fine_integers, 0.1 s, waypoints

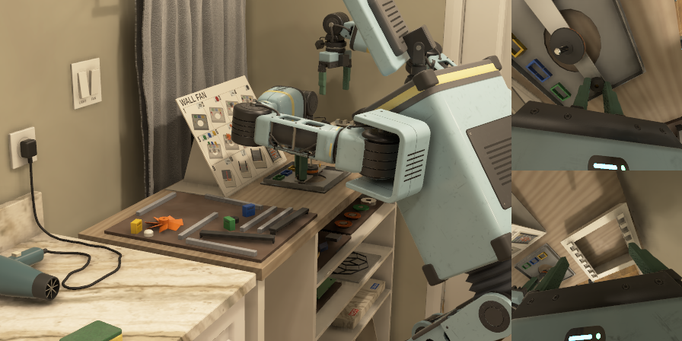R 659 -314 214, 0 0 -100, 0 -100 0, 110. L 491 42 37, 0 0 -100, -88 47 0, 24. Base. Camera -960 1743 706, 66 -69 -28, -72 -69 0
65891,-31393,21401,-31411,1,-8,11000,49146,4155,3677,16146,-26896,-30,2354,0,0,0

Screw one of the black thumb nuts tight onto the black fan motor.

65932,-31423,21457,-31406,-3,-17,11000,49104,4158,3598,8735,-30069,115,0,4,-2,0
